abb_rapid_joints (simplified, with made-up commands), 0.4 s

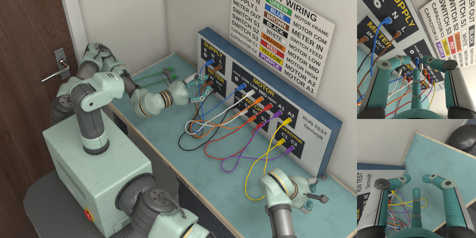R joints 61 76 -55 133 83 -94 -91, 486 -371 200, 64 -6 -77, -76 6 -64, 29, tips 0 -23 146, 20 12 146, -20 11 146. L joints 73 50 -102 137 8 -101 -50, 550 177 226, 99 -11 -7, 7 0 100, 29, tips 0 23 147, 19 -11 146, -20 -11 147. Torso joints 394. Base. Camera -261 -752 1411, 40 54 -75, 78 -62 -3
T_ROB_R: MoveAbsJ [60.6,75.6,-54.9,132.9,82.8,-94.4,-91.2], v10, fine, tool0;
T_ROB_R: g_MoveTo 29.3;
T_ROB_R: Set_thumb [0.0,-22.6,146.2];
T_ROB_R: Set_index [19.7,11.5,146.5];
T_ROB_R: Set_middle [-19.5,11.4,146.1];
T_ROB_L: MoveAbsJ [73.1,49.6,-101.9,136.6,8.0,-100.7,-50.5], v10, fine, tool0;
T_ROB_L: g_MoveTo 29.2;
T_ROB_L: Set_thumb [0.0,22.6,146.7];
T_ROB_L: Set_index [19.3,-11.4,146.2];
T_ROB_L: Set_middle [-19.7,-11.4,146.5];
Set_torso [394.4];
Set_base [0.0,0.0,0.0];

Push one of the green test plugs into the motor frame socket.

T_ROB_R: MoveAbsJ [60.5,75.5,-54.9,132.8,82.7,-94.4,-91.3], v10, fine, tool0;
T_ROB_R: Set_thumb [0.0,-22.8,146.3];
T_ROB_R: Set_index [19.7,11.6,146.4];
T_ROB_R: Set_middle [-18.9,11.2,146.2];
T_ROB_L: MoveAbsJ [77.7,73.8,-113.5,128.9,-24.7,-61.1,-46.0], v300, fine, tool0;
T_ROB_L: g_MoveTo 29.5;
T_ROB_L: Set_thumb [0.0,22.7,146.8];
T_ROB_L: Set_index [19.5,-11.7,146.3];
T_ROB_L: Set_middle [-19.2,-11.2,146.4];
Set_base [0.1,-0.1,0.0];
